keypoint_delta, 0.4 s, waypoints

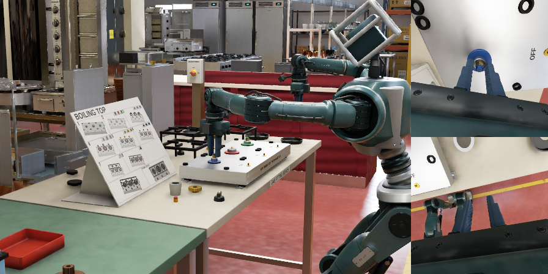R 402 353 2526, 1 100 1, 40 -1 92, 27. L 33 452 2099, 0 100 0, 71 0 -70, 23. Base. Camera 1362, 0 18 98, 100 0 0

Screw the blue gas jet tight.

R500500500 L500500500513500534488500466 B501500500
